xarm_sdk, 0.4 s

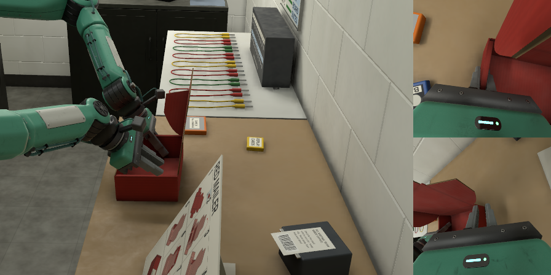R 674 -129 141, 68 28 -67, -3 -91 -41, 17. L 677 169 29, 59 -1 -81, -2 -100 0, 10. Base. Camera 735 -1268 773, 4 90 -44, 100 -3 4
right.set_servo_cartesian([674.4, -128.6, 141.3, -148.7, -38.0, -22.3])
right.set_gripper_position(128)
left.set_servo_cartesian([676.7, 169.0, 28.7, 179.7, -35.9, -0.9])
left.set_gripper_position(74)
base.move(0.0, 0.0, 0.0)

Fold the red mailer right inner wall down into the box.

right.set_servo_cartesian([687.8, -158.9, 152.4, -135.9, -35.8, -30.4])
right.set_gripper_position(58)
left.set_servo_cartesian([677.2, 169.6, 22.2, 180.1, -37.8, -0.3])
left.set_gripper_position(58)
base.move(0.1, -0.1, 0.0)
